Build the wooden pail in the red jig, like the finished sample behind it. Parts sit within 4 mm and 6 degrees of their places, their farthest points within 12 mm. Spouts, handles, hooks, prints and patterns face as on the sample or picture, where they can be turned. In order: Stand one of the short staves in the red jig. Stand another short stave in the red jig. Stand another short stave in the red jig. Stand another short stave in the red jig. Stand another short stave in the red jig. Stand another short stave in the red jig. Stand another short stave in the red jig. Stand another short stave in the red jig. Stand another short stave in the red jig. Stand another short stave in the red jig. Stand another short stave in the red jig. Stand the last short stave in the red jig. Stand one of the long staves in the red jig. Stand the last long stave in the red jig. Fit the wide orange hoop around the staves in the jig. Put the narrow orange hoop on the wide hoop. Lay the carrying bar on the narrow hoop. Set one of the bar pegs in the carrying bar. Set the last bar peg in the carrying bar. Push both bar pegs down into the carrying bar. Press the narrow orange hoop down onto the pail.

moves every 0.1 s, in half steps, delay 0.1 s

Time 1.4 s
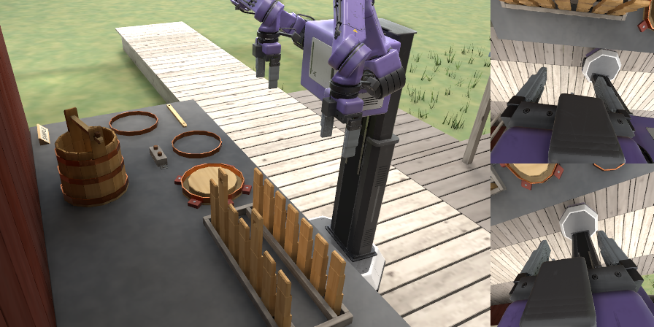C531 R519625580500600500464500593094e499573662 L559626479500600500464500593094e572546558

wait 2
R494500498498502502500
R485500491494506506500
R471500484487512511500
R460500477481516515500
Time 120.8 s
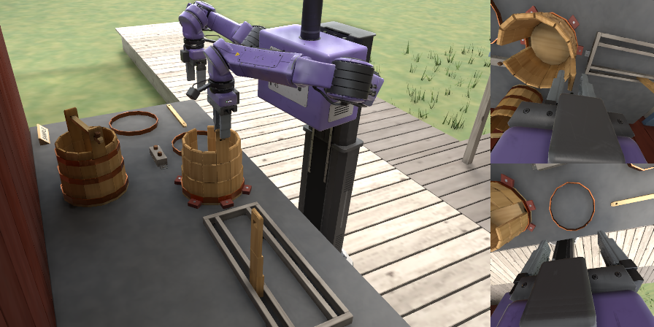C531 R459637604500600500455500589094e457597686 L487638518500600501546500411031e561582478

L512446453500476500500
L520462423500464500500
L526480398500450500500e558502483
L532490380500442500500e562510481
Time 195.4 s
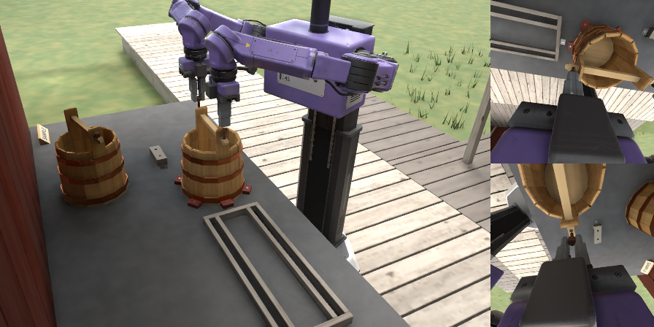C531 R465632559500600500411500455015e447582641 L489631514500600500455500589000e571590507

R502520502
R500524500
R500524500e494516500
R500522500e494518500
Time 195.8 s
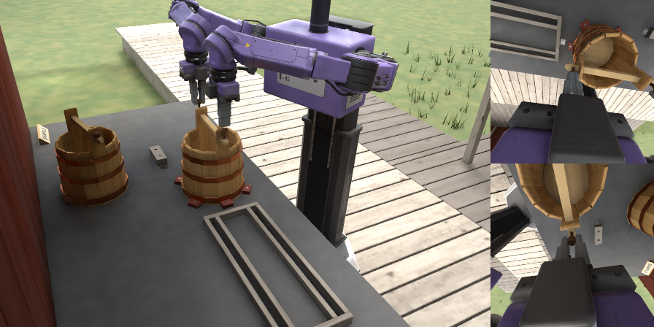C531 R466636560500600500411500455015e446583641 L489631514500600500455500589000e571590507

hold
hold
R500506500
hold
hold
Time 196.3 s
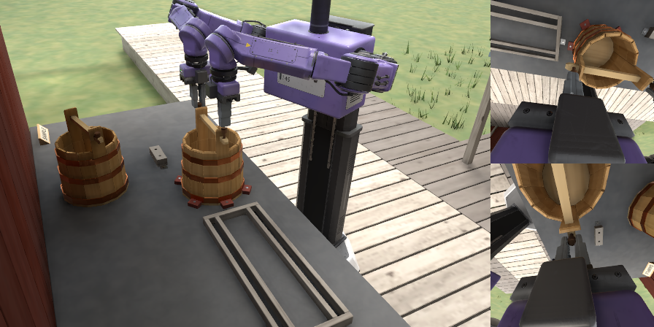C531 R466637560500600500411500455015e445585641 L489631514500600500455500589000e571590508

R500506500500500500512
hold
hold
hold
R502492500
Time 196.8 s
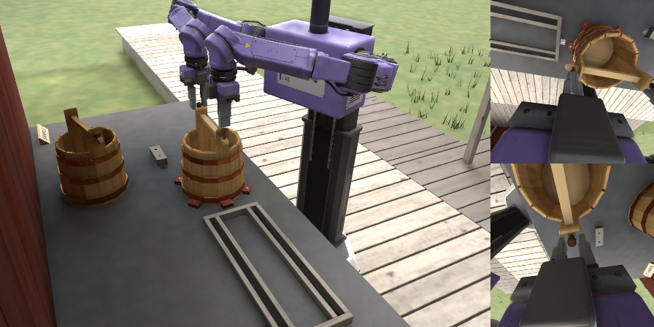C531 R466638560500600500411500455027e445585641 L488631514500600500455500589000e571590508

R502482500
R500474500
R500472502
R500476502500502500500
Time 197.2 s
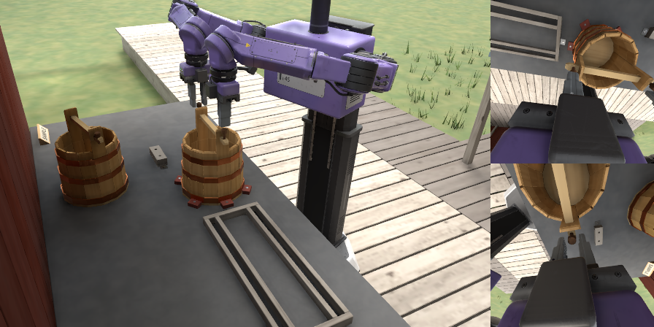C531 R466635560500600500411500455027e446583641 L489631514500600500455500589000e571590508

hold
hold
hold
R500500500500500500474
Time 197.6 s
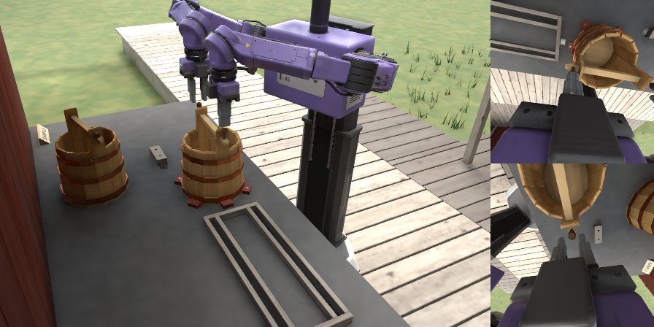C531 R466633560500600500410500455027e446582641 L489631514500600500455500589000e571590508

hold
hold
hold
R500504500 L500504500
R498510500 L500512500
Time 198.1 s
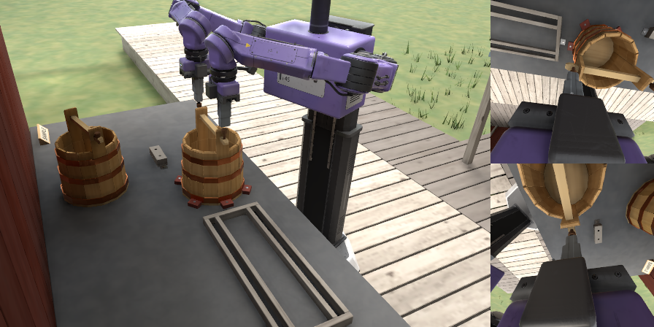C531 R466632560500600500410500455000e446582641 L489631514500600500455500589000e571590508

R498516500 L500520500
R500520498 L500526500
R500524498 L500528500
R500532498 L500532498
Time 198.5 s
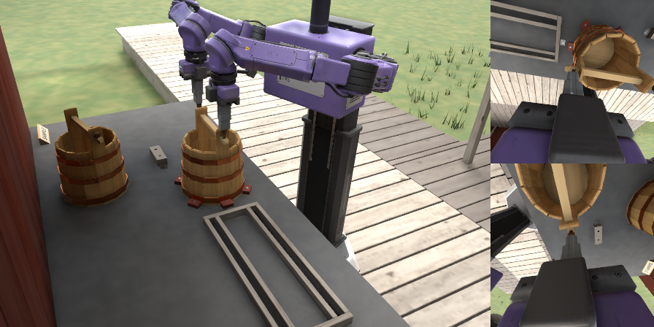C531 R465634560500600500410500456000e446583641 L489634514500600500455500589000e571592507

R498536498 L498538498e503524492
R496534498 L498540496e501526492
R496528498 L496534496
hold
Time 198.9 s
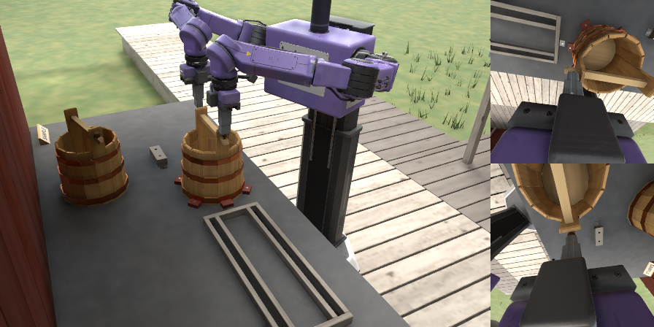C531 R465638560500600499410499455000e445584641 L489638514499600500455500589000e571594506

hold
hold
R496510496 L498510496
R496498496e498506498 L498496496
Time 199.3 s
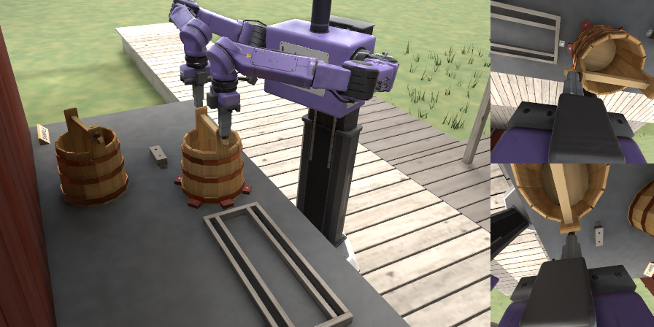C531 R466638560500600499410499456000e445584641 L489638514499600500455500589000e571595506

R496474498 L498472496
R500448504500500500514 L504446494500502500514
R506430525500500500500 L523430492
R514430549500500500529 L545432486500500500538e537468493
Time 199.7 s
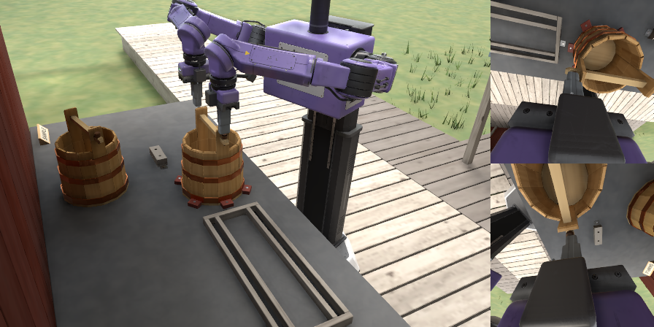C531 R465633560500600500410500455014e446582643 L489632513500600500456500590013e573590507

R516440574 L570442473e558478483
R517450588502500500516 L583452462500500500517e574482478
R515462589 L583460460e578484480
R516468580502500500506 L573466466500500498505e569490485
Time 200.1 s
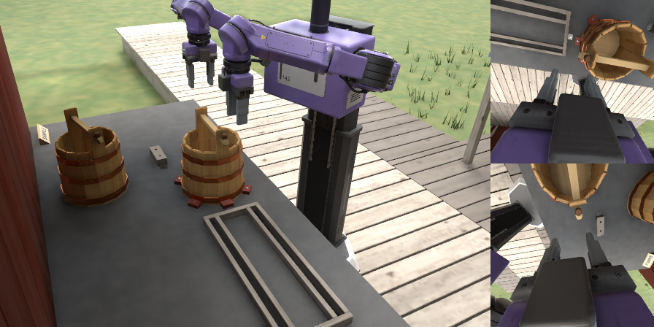C531 R468622573500600500410500455055e447579655 L501622508499600500455500590055e585586503

R513476559 L556476476e547492492
R507484539 L535484485
R503494518 L517494491
hold
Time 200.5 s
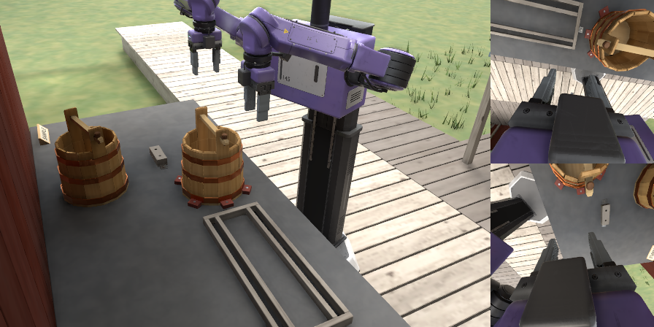C531 R470618583500600500410500455061e448579663 L511618504500600500455500589060e591585502

R500500502 L500500498500500500500
hold
hold
R492504499500502498497 L502506504502496500497
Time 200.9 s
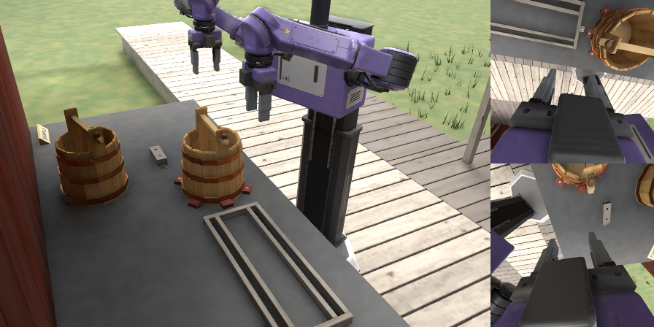C531 R470618583500600500410500455061e448578663 L511617503500600500455500589060e592585502

R480510498502504496500 L499512508504492502493
R462522497505510492493 L499524516506486504500
R444532496505516490486 L496532522510480505492
R427546488505524486500 L498544530513474507500
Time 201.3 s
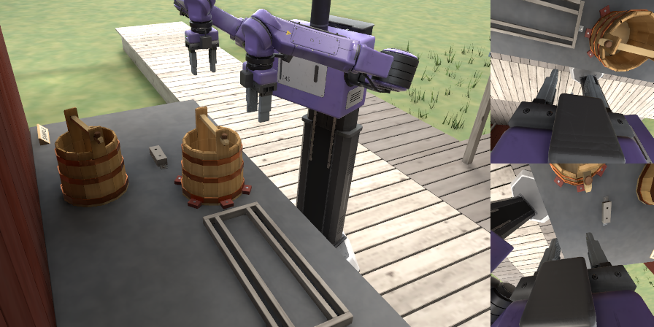C531 R466620583503600502409504459044e447581663 L511620505498600502450497587045e593586501

R415556481505528482491e483536487 L495554536515466509490
R414566467508530479500e480538470 L495564544517460513500
R421572454506532478491 L494572548517456515490e537548483
R437578437504532478500 L494576552519454520500
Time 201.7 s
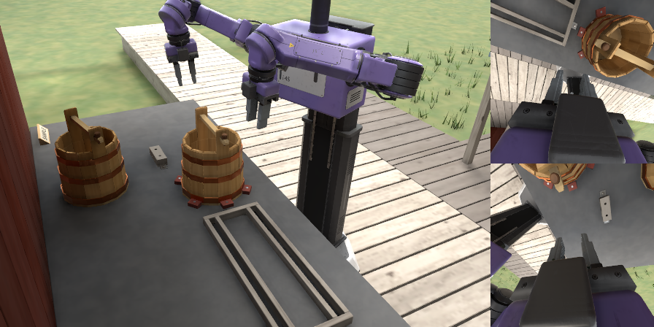C531 R451630579516599505404516476026e444587659 L510630512491599511433486573025e598592499

R452580426502532480491 L494578552516452521490
R471578415502532478500 L492576552516450523500
R485576407500532478492 L492574548514452523493e543544493
R504572400498532478500 L493566544512456521500e532538497
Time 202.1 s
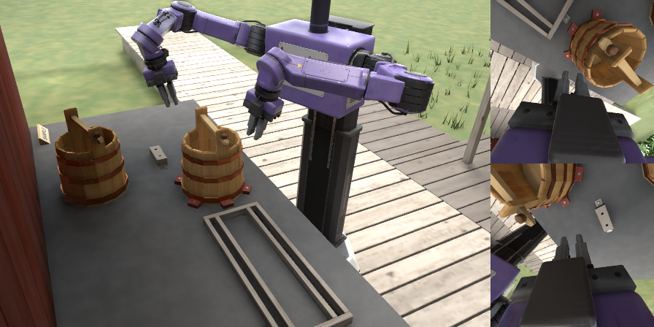C531 R442646564532595502405532498007e442592645 L508646523471595515416468544006e606600497

R518566397498532480500 L493560538509462519500e530534496
R528554406497528482500 L495550532507468517500
R530540420497524486493 L496540526505474514494
R527526442495516490500 L498530520503480510500
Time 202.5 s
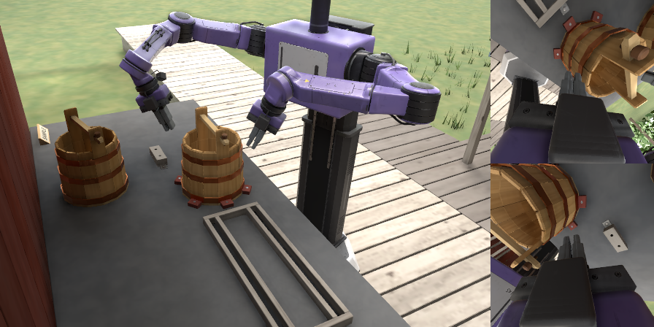C531 R445656549542591496410542513000e444598631 L507655528460591512413458526000e610605497

R519516461496510494500 L499520514501486508500
R510506479496506496500 L499510508
Re500508498
R502500498
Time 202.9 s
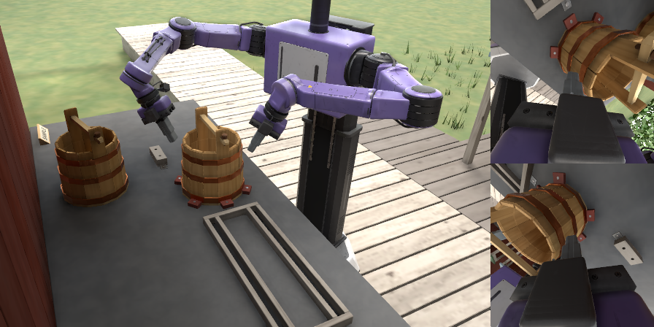C531 R448659542545589491413546518000e445600627 L507658530455589510413454518000e611607497

hold
hold
R510506499 L492508501
R518512497 L484514503
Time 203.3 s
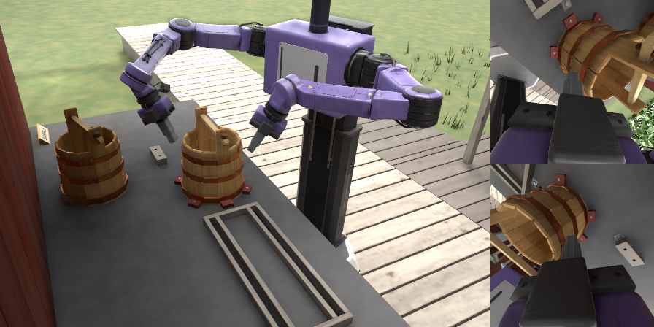C531 R448659542545589491413546518000e444600628 L507658530455589509413454518000e610607497

R528514496 L473516506
R533510495 L467512507500498500500
R533506495 L467508507
R527502494 L473502506
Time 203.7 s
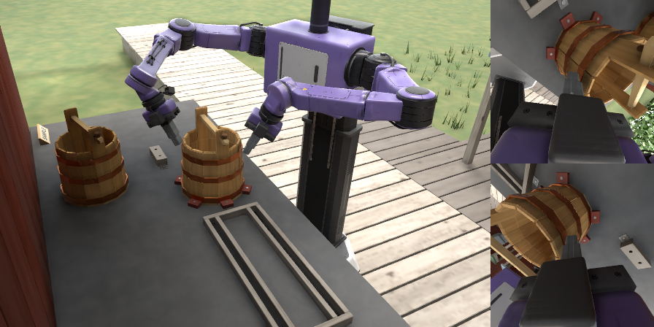C531 R453661541545589491413546518000e444600628 L502661531455589509413454518000e605607496

R520500496500498500500 L482500505
hold
R518500495
hold
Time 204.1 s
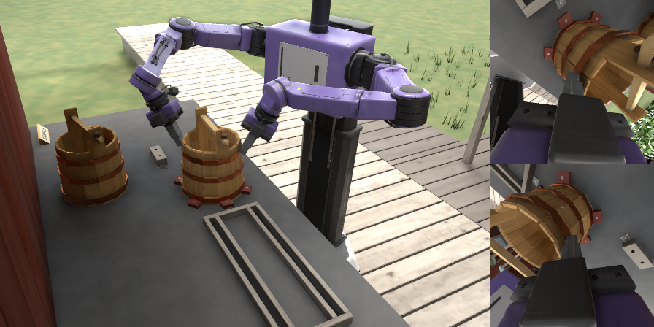C531 R454661541543590491412544518000e445599628 L501661531456590509412455517000e603606496

hold
R516504499 L483504509
R514506503 L481506513
R513510507 L479510516e480514500
R511512511 L478512518
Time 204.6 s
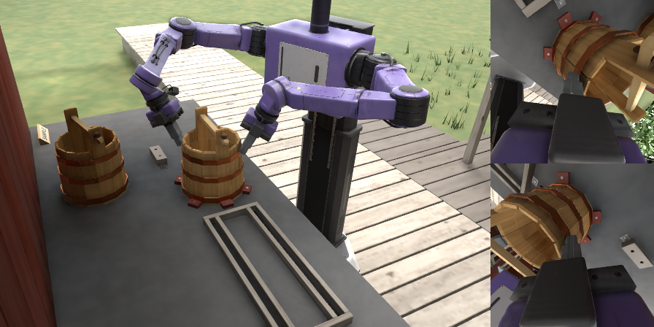C531 R454661541542590491412543518000e444599628 L501661532456589508412455517000e602606496

L479512516
R512512505
L479512514
hold
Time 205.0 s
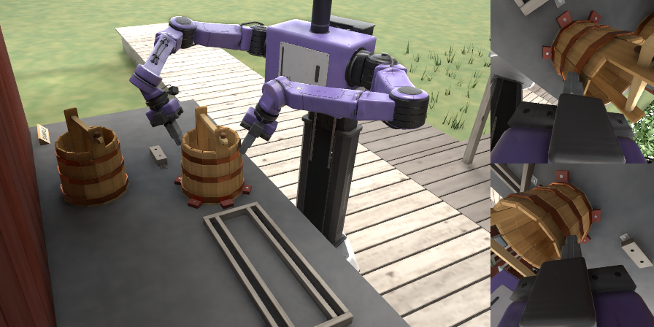C531 R453661542543590491412544518000e444599629 L500661532456589508412455517000e602607496

R514510499 L481512511
R516510495 L483510507
R519508491 L486510503
R521508488 L488508499
R521504490 L488506499
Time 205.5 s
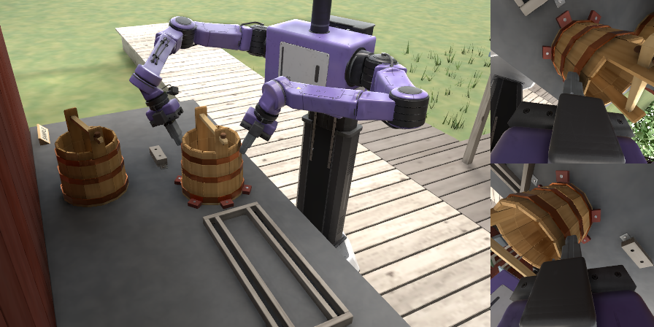C531 R453661542543590491412544518000e444599628 L501661532456589508412455517000e602607496

R519502491500498494500e500510494 L486502501
R519498493 L484498503
R519496493 L486496503
L486496503
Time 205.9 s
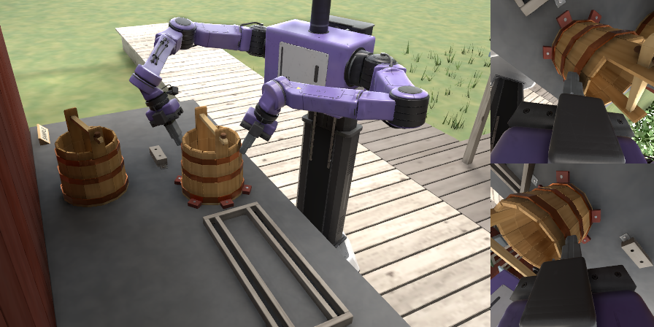C531 R453661542543590491412544518000e444600628 L501661532456590509412456518000e602607496

hold
R520502498 L486500505
R520506498 L486504505
R520508498
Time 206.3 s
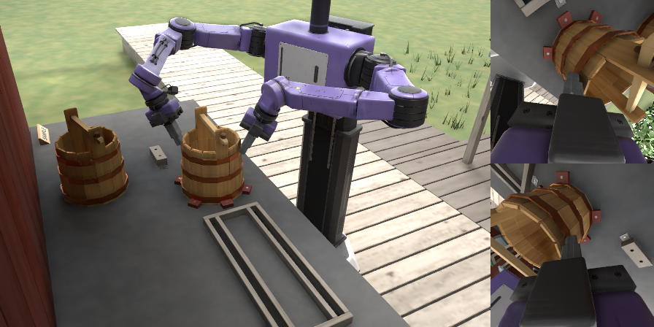C531 R453661542543590491412544518000e444600628 L501661532457590509412456518000e602607496

hold
hold
hold
R512504495 L492504503
R506504496 L500502502
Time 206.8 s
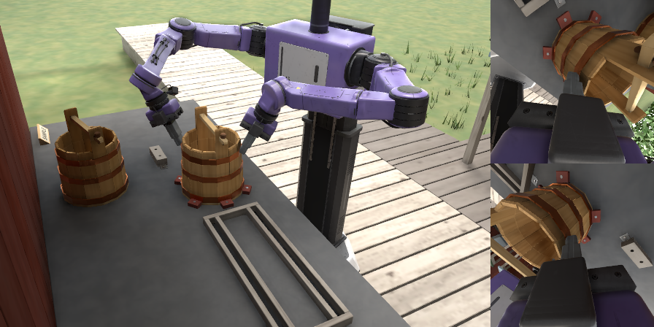C531 R453661542543590491412544518000e444600628 L501661532456589508412455518000e602607496

R492502499 L512502499
R480500502 L524500496
R474500504 L531498494
R477496506500500500510 L527496494502502500510
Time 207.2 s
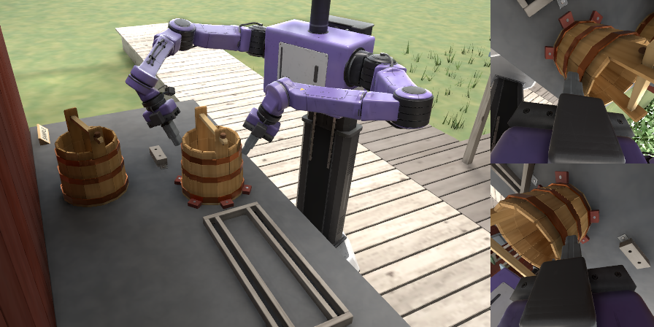C531 R450661542545589491413546517000e444601628 L504661531455589509413454517000e607607496

R483494511500502502506 L517492493500504498506
R482490519502506504506 L507486491500506496509
R477480536502510506500 L503476484498510494500e502492500
R470470554503516510511 L506468476497514490516e498492500
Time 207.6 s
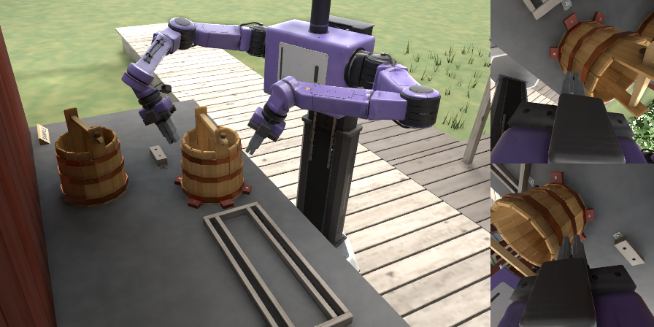C531 R447659545543590491412544520008e444599631 L506659529457590511413456520008e609606497

R466456576505522516500 L509458469495520486500
R467444590507528519511e492466602 L511448463493524481511
R478434599508530521500e499466610 L512438455492528479500
R492430600510530521510e506472607 L512430449490532477512
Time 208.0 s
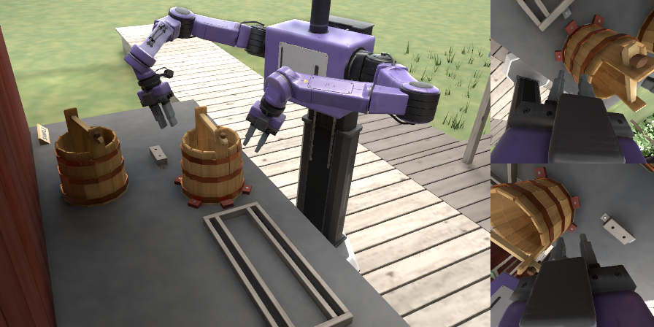C531 R441650560531594487413534536030e442593649 L508650523468594513413466534029e607602497

R510426597510530521500e514468599 L512426445490534477500
R527422590513530519511e519470590 L515424441488534477511
R548422582513530519500 L515426441488534479500
R563424571515530519510 L513426441486534479510
